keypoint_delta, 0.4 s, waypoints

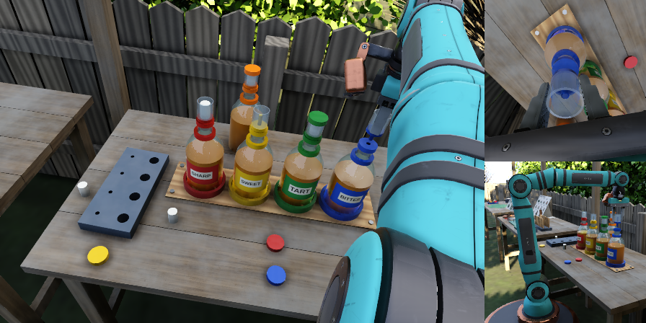R 338 398 564, 0 100 0, -46 0 -89, 37. Camera 691, 6 69 72, 100 -9 0

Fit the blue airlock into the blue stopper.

R499510500496501491505501509
